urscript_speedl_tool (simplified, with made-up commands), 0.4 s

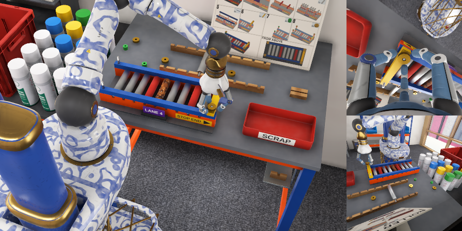R 120 974 899, -1 100 0, -96 -1 29, 40, tips 0 -28 147, 24 14 146, -24 14 146. Base. Camera 1077, -1 75 66, 100 1 0

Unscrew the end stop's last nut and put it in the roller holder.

speedl(in_tool([0.000, -0.001, -0.001, 0.00, -0.01, 0.04]), a=5)
rq_move(183)
set_thumb([0.000, 0.000, 0.000])
set_index([0.000, 0.000, 0.000])
set_middle([0.000, 0.000, 0.000])
set_base([0.000, 0.000, 0.000])
